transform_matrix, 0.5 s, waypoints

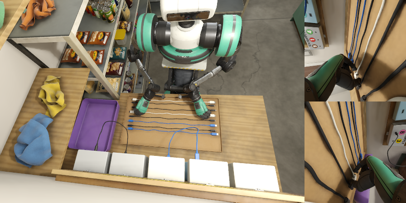R 355 -275 18, 6 -71 -70, 100 10 -1, 13, tips 15 27 124, 15 67 126, 6 44 74, -10 40 66, -22 39 60. L 307 192 18, -7 70 -71, -99 -10 -1, 14, tips 15 -26 125, 15 -68 125, 6 -44 74, -10 -40 66, -22 -39 60. Base. Camera 699 50 1034, -38 -21 -90, -20 97 -14
right matrix: -0.073 0.995 0.064 0.355 0.700 0.097 -0.707 -0.275 -0.710 -0.007 -0.704 0.018; gripper: 0.013; thumb: 0.015 0.027 0.124; index: 0.015 0.067 0.126; middle: 0.006 0.044 0.074; ring: -0.010 0.040 0.066; little: -0.022 0.039 0.060
left matrix: 0.078 -0.995 -0.065 0.307 -0.706 -0.101 0.701 0.192 -0.704 -0.008 -0.710 0.018; gripper: 0.014; thumb: 0.015 -0.026 0.125; index: 0.015 -0.068 0.125; middle: 0.006 -0.044 0.074; ring: -0.010 -0.040 0.066; little: -0.022 -0.039 0.060
base: 0.000 0.000 0.000

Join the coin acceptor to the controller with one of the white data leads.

right matrix: -0.073 0.995 0.064 0.361 0.701 0.096 -0.707 -0.274 -0.710 -0.007 -0.705 0.019; gripper: 0.012; thumb: 0.015 0.028 0.124; index: 0.015 0.066 0.126; middle: 0.005 0.043 0.074; ring: -0.010 0.040 0.067; little: -0.021 0.039 0.060
left matrix: 0.077 -0.995 -0.066 0.314 -0.706 -0.101 0.701 0.192 -0.704 -0.007 -0.710 0.019; gripper: 0.006; thumb: 0.015 -0.030 0.124; index: 0.015 -0.065 0.125; ring: -0.010 -0.041 0.066; little: -0.021 -0.039 0.060
